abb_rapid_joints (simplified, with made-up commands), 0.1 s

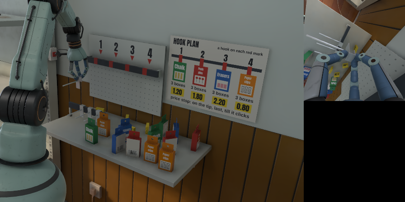R joints -31 18 93 -12 54 36, 472 249 222, 19 0 -98, 98 0 19, 10, tips 0 -27 146, 5 3 146, -6 3 146. Torso joints 280. Base. Camera -575 -799 626, 81 48 -34, 53 -85 6
MoveAbsJ [-30.7,17.6,92.8,-11.6,54.1,36.4], v10, fine, tool0;
g_MoveTo 10.4;
Set_thumb [0.0,-27.1,146.5];
Set_index [5.4,3.0,145.7];
Set_middle [-5.6,3.0,145.6];
Set_torso [280.4];
Set_base [0.0,0.0,0.0];

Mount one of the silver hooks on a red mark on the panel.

MoveAbsJ [-28.7,18.7,81.4,-9.6,64.2,31.8], v500, fine, tool0;
g_MoveTo 7.5;
Set_thumb [0.0,-13.9,141.7];
Set_index [-9.5,-5.0,135.4];
Set_middle [9.3,-5.0,135.3];
Set_base [-0.1,0.1,0.0];
